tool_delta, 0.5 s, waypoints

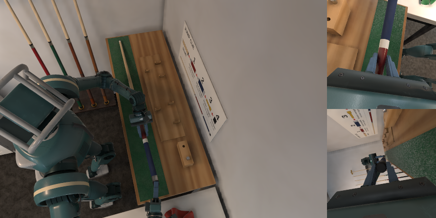R 25 1099 179, 2 10 99, 2 99 -10, 28. L -44 1122 440, 15 81 -56, -97 0 -26, 24. Base. Camera 1217, 5 88 47, 100 -5 0

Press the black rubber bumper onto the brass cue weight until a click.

R500500499500499500518 L500500498500500500476 B500500500
